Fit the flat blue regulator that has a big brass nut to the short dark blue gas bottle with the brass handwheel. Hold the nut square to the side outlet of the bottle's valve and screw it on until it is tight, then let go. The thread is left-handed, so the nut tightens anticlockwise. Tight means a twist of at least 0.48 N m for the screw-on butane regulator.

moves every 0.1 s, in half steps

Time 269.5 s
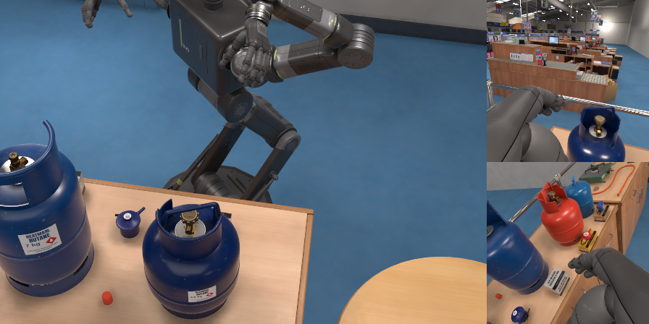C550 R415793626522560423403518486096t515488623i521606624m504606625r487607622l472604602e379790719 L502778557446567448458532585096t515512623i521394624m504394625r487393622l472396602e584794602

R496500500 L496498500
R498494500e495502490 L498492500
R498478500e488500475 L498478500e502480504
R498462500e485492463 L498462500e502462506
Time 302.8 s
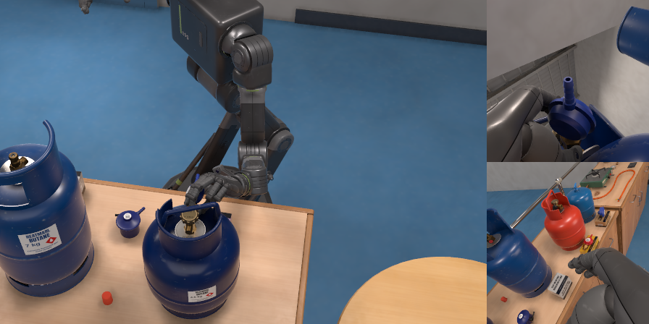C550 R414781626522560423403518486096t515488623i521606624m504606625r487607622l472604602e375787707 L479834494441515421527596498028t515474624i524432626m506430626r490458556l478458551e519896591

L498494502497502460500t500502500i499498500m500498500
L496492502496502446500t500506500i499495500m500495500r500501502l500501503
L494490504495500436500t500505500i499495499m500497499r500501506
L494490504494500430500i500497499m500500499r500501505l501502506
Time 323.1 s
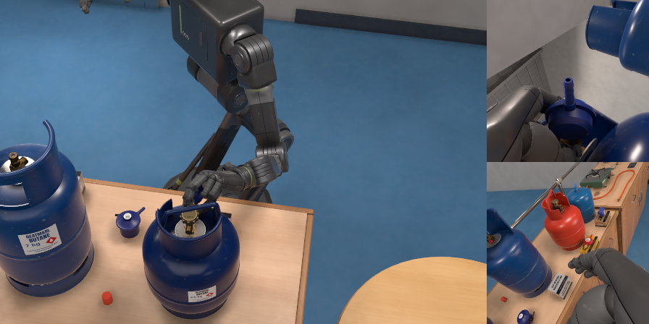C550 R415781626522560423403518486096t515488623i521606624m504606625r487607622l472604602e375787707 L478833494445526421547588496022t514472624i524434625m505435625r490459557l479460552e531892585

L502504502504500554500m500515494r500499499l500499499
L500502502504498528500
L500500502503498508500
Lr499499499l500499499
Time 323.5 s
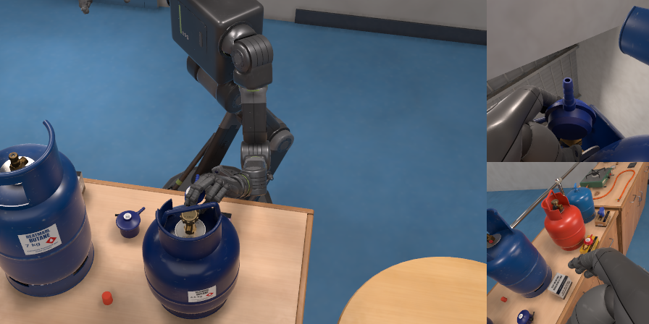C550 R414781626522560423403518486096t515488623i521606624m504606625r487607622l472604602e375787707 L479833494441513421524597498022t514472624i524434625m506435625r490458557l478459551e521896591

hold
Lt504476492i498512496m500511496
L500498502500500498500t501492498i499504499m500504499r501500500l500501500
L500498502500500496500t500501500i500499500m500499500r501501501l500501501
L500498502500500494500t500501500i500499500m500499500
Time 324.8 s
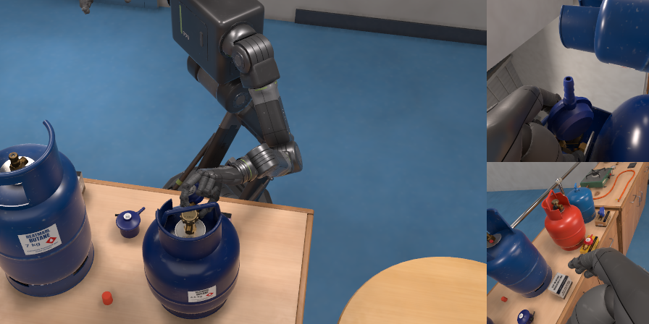C550 R415781626522560423403518486096t515488623i521606624m504606625r487607622l472604602e375787707 L479833494458541419576565494038t515480624i524427625m506427625r490461562l479461556e543882576

L492492503494500430500r500500502
L492494503494500430500r500500502
L490496505494500432500r500500502
L490496505494500430500
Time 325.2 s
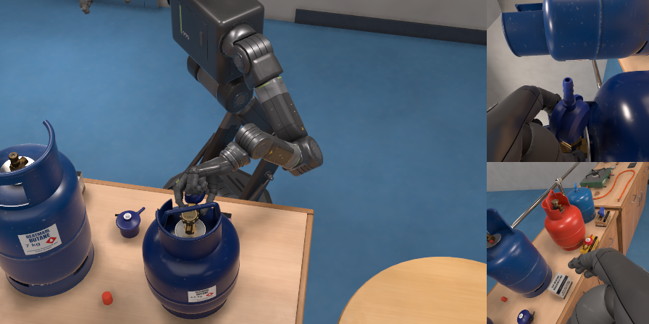C550 R415781626522560423403518486096t515488623i521606624m504606625r487607622l472604602e375787707 L478833494481553417597523492037t515479624i524427625m507427625r490461565l478461559e554864564

L490494503495500434500r500499501
L494496502497500458500r500499501
hold
L498500502
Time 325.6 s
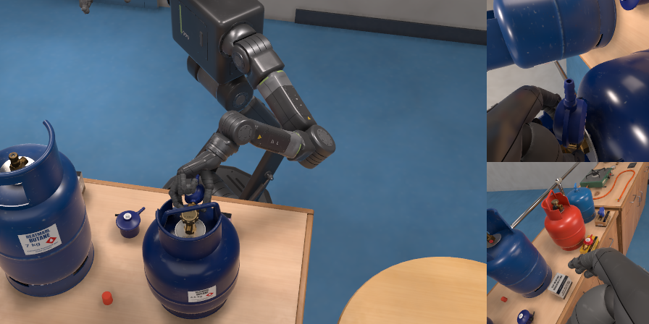C550 R415781626522560423403518486096t515488623i521606624m504606625r487607622l472604602e375787707 L478833494498554416599491492037t515479624i524427625m507428625r490460566l478461559e558847558

Lm499498501
hold
Lt500495500i500506500m500505500
L498496502500500502500t500489500i500511500m500511500
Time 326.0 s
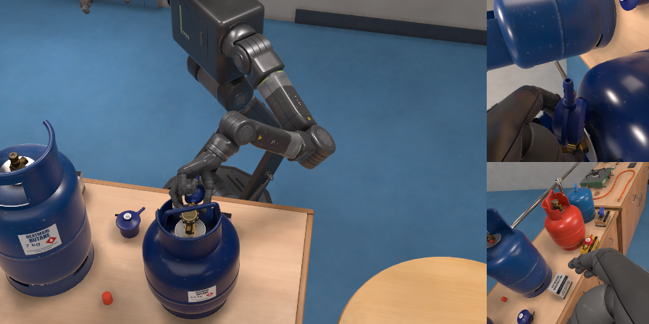C550 R415781626522560423403518486096t515488623i521606624m504606625r487607622l472604602e375787707 L478833494498554416599491492035t515478624i524428625m506428625r490460566l478461559e558847558

L498498502500500504500t500489500i500511500m500511500
L498498502500500506500t501494499i500502499m500501499r500500499
L500498500501500516500t502481494i499506497m500505496r500500497l501499498
L502498500502500530500t504469488i498512495m499511494
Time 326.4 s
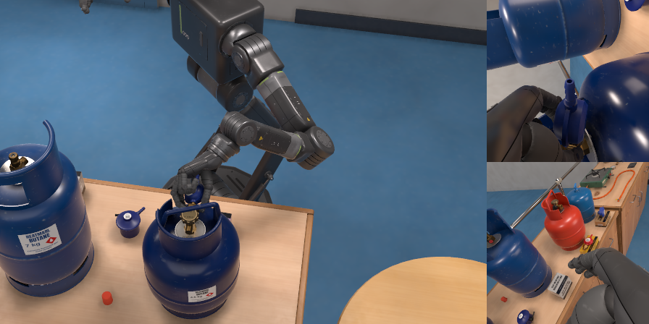C550 R415781626522560423403518486096t515488623i521606624m504606625r487607622l472604602e375787707 L478833494495554416600497492026t515475625i524433625m506434625r490460565l479461559e557850559

L504500502504500546500t504468487i498514495m499512494r500500497l501499497
L502500502505500560500t504468488i498517495m499516494r500500497
L502500502506500568500t505469488r500500497l500500498
L502500502506500570500r500500497l500500498
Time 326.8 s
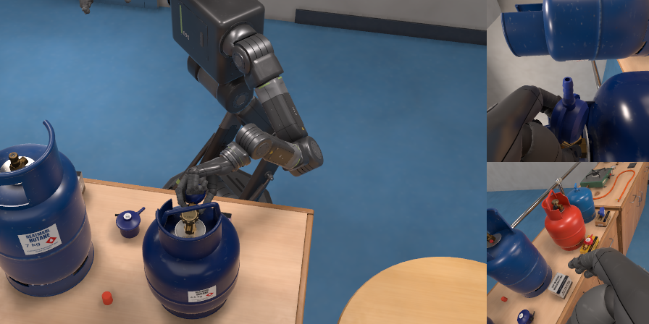C550 R415781626522560423403518486096t515488623i521606624m504606625r487607622l472604602e375787707 L478833494474551418594534492023t513472624i525435625m506434625r490460561l479460556e552869567

L504500502506500570500t506469488r500500497l500500498
L504500502506500568500
L504502502506500570500i497515495r500499497l500499498
L504502502504500570500t505476491i497512496m500512495l500499498
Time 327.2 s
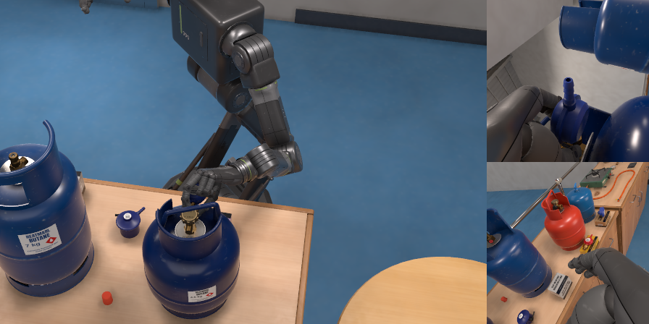C550 R415781626522560423403518486096t515488623i521606624m504606625r487607622l472604602e375787707 L478833494452537420567574494023t514472624i525435625m506434625r490460558l479460553e540886579

L504504502506500570500t505478493i497510497m500511496
L502504502506500570500r499499499l500499499e402550554
L502504502504498554500l500499499
L500502502502498528500t504475491i498513496m500512495r499499499
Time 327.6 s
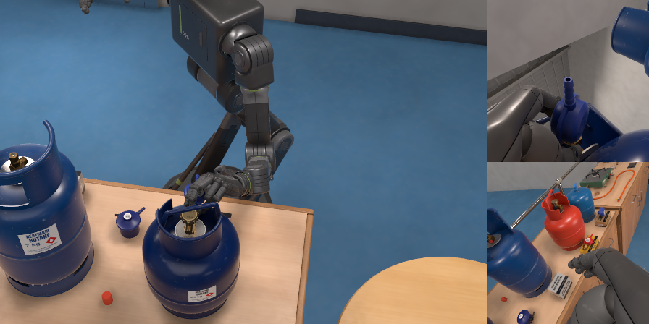C550 R414781626522560423403518486096t515488623i521606624m504606625r487607622l472604602e375787707 L478834494441515421527596497023t514472624i524434625m506434625r490458557l478458551e523896590

Lt505472489i498514495m500514494r500498499
Lt505469487i498516494m499516493
Lm499516493
Lt504476492i498512496m500512495
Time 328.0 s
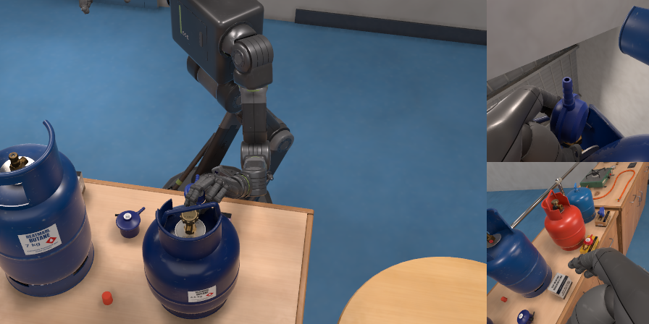C550 R415781626522560423403518486096t515488623i521606624m504606625r487607622l472604602e375787707 L478834494441513421524597498023t514472624i524434625m506434625r490457556l478458551e521896591

Lt501492498i499504499m501504499
L500496502500500498500t500501500i500499500m501500500r500501500
L500496502500500494500t500502500i500499500m500499500
L500496502499500488500t500502500i500498500m500498500
L498496502498500476500t500502500i500498500m500497500
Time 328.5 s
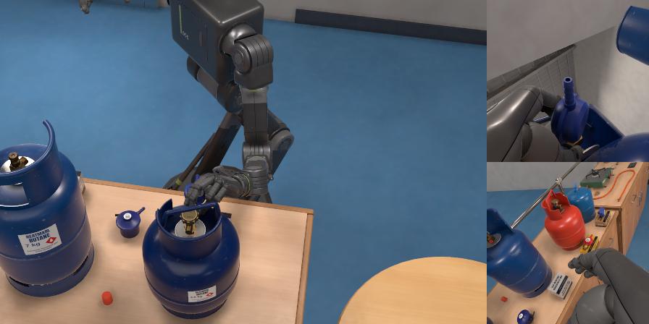C550 R415781626522560423403518486096t515488623i521606624m504606625r487607622l472604602e375787707 L479834494441515421528596498027t515474624i524432625m507432625r490458556l478458551e523896590

L498494502497500462500t500506500i499495500m500495500r500500501l500501501
L498492502496500448500t499506500r500501502
L498492502495500436500t499506500r500502506l501502505
L494492502494500430500t500502500i500499500r500501504l501501503
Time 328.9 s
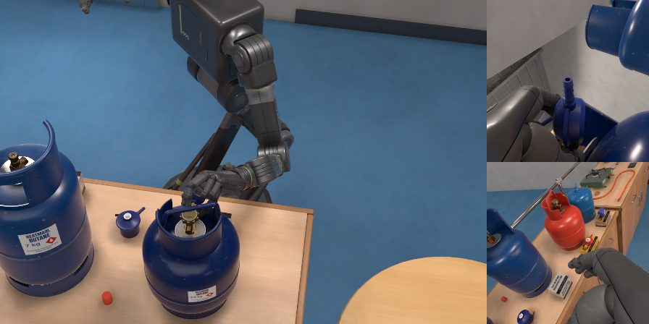C550 R415781626522560423403518486096t515488623i521606624m504606625r487607622l472604602e375787707 L479833494449531420558581495038t515480624i523427625m507427625r490459558l478459553e537889582

L494492502496500430500t500500501l501501506
L492492505496500430500r500500502
L492492505494500432500l500501504
L490494503494500432500t500499500r500500502l500500502
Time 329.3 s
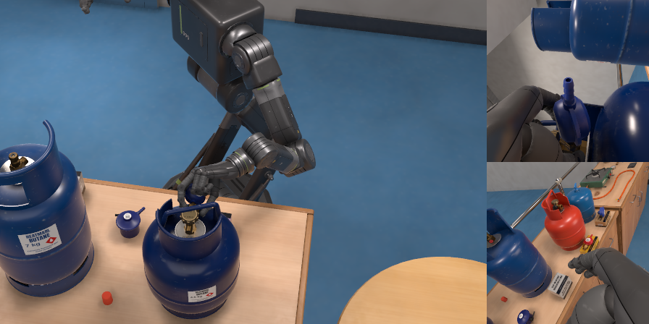C550 R415781626522560423403518486096t515488623i521606624m504606625r487607622l472604602e375787707 L478833494469549418589545493038t515480625i524427625m507427625r490459562l479461558e551873570

L490494503494500432500r500500502l500500501
L492494503494500430500r500500502
L492496503495502434500r500500502
L494498502497502458500r500500502
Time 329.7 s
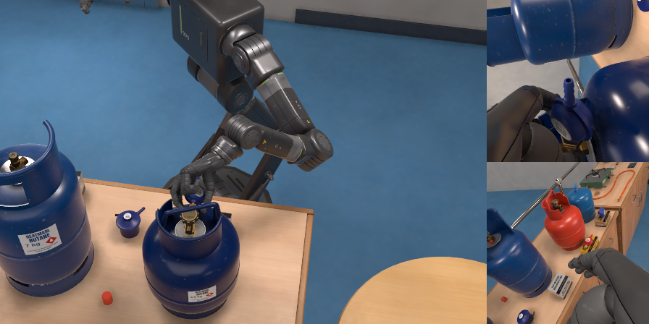C550 R415781626522560423403518486096t515488623i521606624m504606625r487607622l472604602e375787707 L478833494494554416600498492037t515479625i524427625m507427625r490460565l478461559e558850559

hold
hold
hold
hold
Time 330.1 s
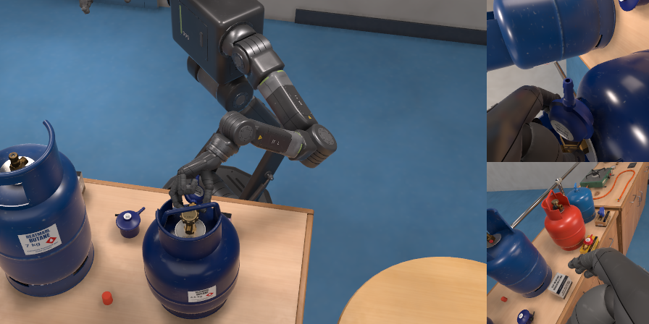C550 R415781626522560423403518486096t515488623i521606624m504606625r487607622l472604602e375787707 L478833494497554416599491491037t515479625i524427625m507428625r490460566l478461559e559846558

Lt500497500i500503500m500502500
L498496502500498502500t500491500i500508500m500508500
L498496502500498506500t500491500i500509500m500509500
L500498502501500512500t501491498i500504499m500503499r500500499
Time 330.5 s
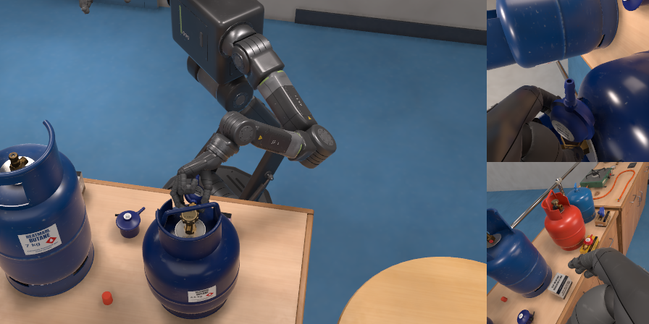C550 R415781626522560423403518486096t515488623i521606624m504606625r487607622l472604602e375787707 L478833494496554416599494492028t515475625i524433626m507433626r490460566l478461559e558847558

L502498502502500524500t502481494i499507498m499506497r500500497l500500497
L504500500503500538500t504471489i498511496m499510495l501500497
L502500502504500552500t504470488i498514495m499512495r500500497
L504500502505500562500t505470488i498515495m500513495r500500497l501499498
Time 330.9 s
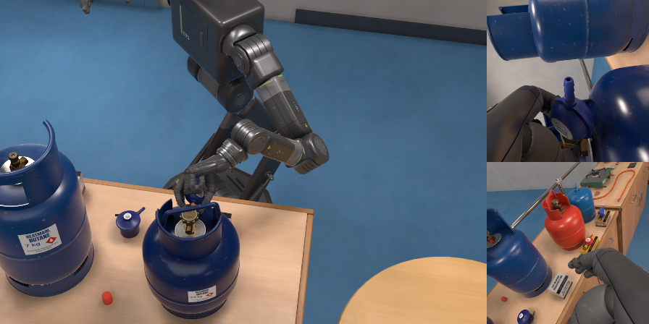C550 R415781626522560424403518486096t515488623i521606624m504606625r487607622l472604602e375787707 L478833494481553418597523492024t514472624i524432625m506433625r490460563l479461557e556860563

L504500502506500568500m500513494l501499498
L504502502506500570500r500500497l500500498
L502502502506500570500m499514494r500500497l500500498e435594564
L502504502506500570500
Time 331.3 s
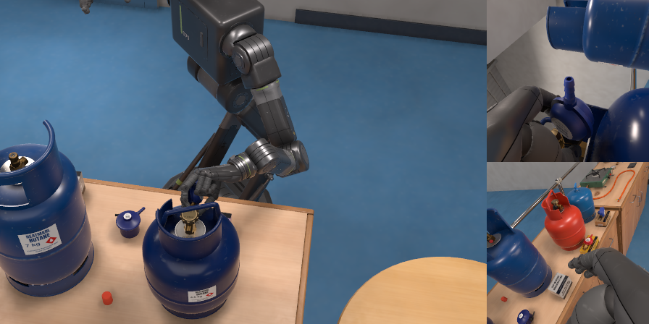C550 R415781626522560424403518486096t515488623i521606624m504606625r487607622l472604602e375787707 L479833494457542420576565494024t514472624i524432625m506433625r490460559l479460554e545880575

L502504502506500570500i498516495r500499497l500499498
L502504502506500570500
L502504502506500570500
L500504502505500564500r499499499l500499499
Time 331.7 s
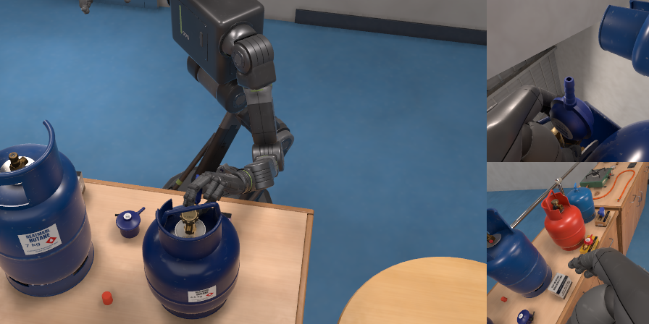C550 R415781626522560424403518486096t515488623i521606624m504606625r487607622l472604602e375787707 L479834493442520421536593497024t514471624i524432625m506433625r490459557l479459552e530893587

L500502502503500542500
hold
Lt506471489i497516495r500499499l500500499
hold
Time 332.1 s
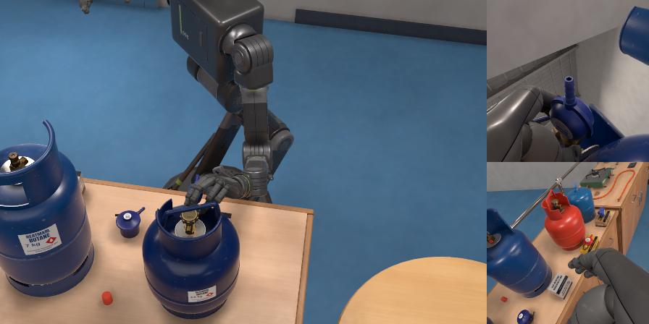C550 R415781626522560423403518486096t515488623i521606624m504606625r487607622l472604602e375787707 L479834493440513421524597498024t514471624i524432625m506433625r490458556l478458551e522896591

hold
Lt503485496i499508498m500507498
L498498502500500498500t499500500i501500500m500500501l500500501
L498496502500500494500t500501500i501499500m500499500r500501500
L498496502499500488500t500501500i500499500m500498500
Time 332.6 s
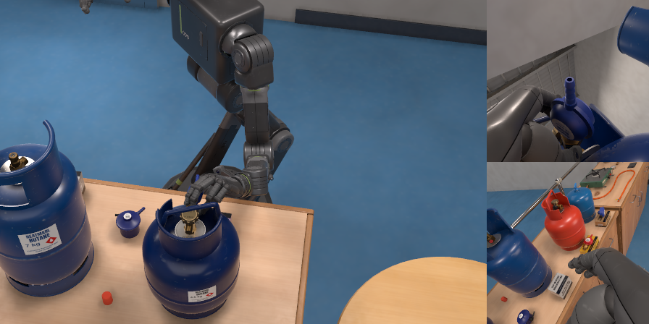C550 R415781626522560423403518486096t515488623i521606624m504606625r487607622l472604602e375787707 L479834494440515421527596498027t514474624i525431625m506432625r490458556l478458551e523895590

L498496502498500476500t500502500i500498500m500497500
L496494502497500462500t500502500i500497500m500497500
L496492502496500446500t500507500i500496500m500494500r500501502l501501502
L496492502495500438500i499498500r500501506l501501503e574452448
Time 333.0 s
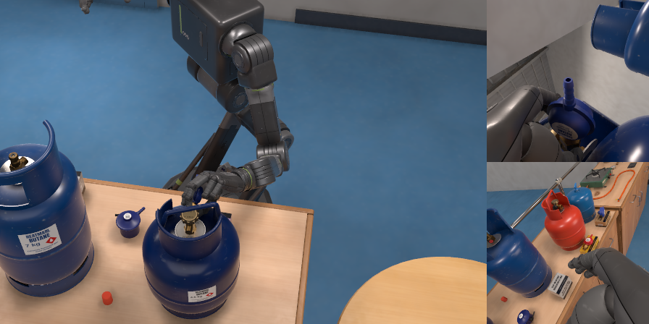C550 R415781626522560423403518486096t515488623i521606624m504606625r487607622l472604602e375787707 L479833494447529420553585496036t514478624i525427625m506427625r490459557l478459552e534891585

L496490502492500432500t501504500i499500500m501498500r500501505l501503504e571440442
L494492502494500430500t501501500m501501500l501501505
L492492503494500430500r500500502l500500503
L490492503494500430500t500499500r500500502l500499503
